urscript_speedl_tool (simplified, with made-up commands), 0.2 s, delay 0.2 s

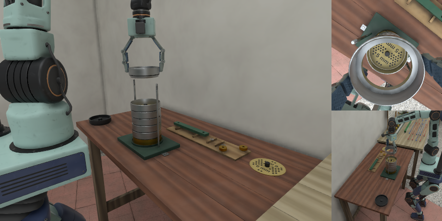R -85 64 810, 0 100 1, 100 0 -4, 119. Base. Camera 373, -1 27 96, 100 2 0

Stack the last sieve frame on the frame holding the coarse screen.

speedl(in_tool([-0.001, 0.000, 0.135, 0.00, 0.00, 0.00]), a=5)
rq_move(53)
set_base([0.000, 0.000, 0.00])
